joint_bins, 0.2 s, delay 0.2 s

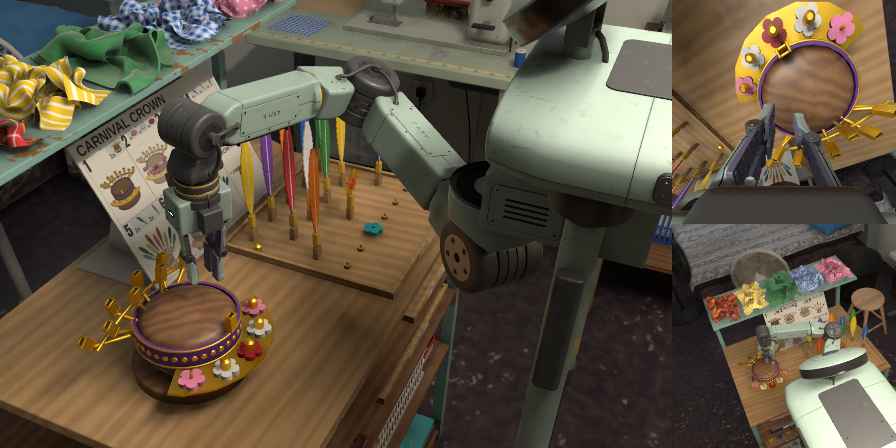R joints 41 105 -73 115 -73 99 107, 631 132 165, 6 -4 -100, 49 87 0, 23. Torso joints 605. Base. Camera 54 896 874, 35 -76 -56, -91 -42 1

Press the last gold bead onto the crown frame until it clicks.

150 122 123 143 106 125 121 49 128 128 128 128
